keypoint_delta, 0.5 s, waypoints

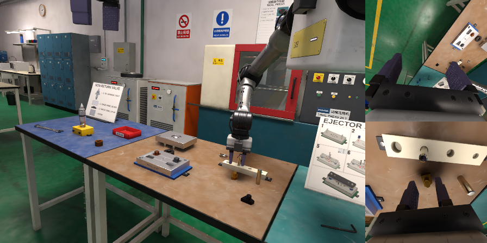R 245 370 856, 0 100 0, 95 0 -32, 37. L -193 -83 536, -3 100 5, 24 -4 97, 94. Base. Camera 439, 1 24 97, 100 -6 0

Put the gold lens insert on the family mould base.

R492542481512501495490500507 L500500500499499500499499500 B500500500
